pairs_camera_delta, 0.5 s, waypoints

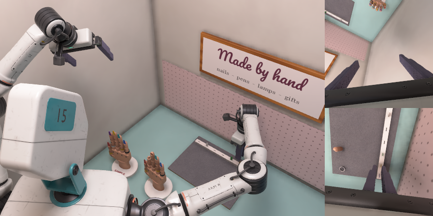R 339 207 1273, 5 74 67, 66 -53 54, 16. L -247 -171 1017, 19 22 96, -98 12 17, 128. Base. Camera 1930, -6 -73 -68

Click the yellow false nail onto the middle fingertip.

R: position x=+10 y=+3 z=+7 rotation rx=+0.4 ry=+0.2 rz=-0.3 | L: position x=+0 y=+0 z=+0 | base forward=+0 left=+0 turn_left=+0.0
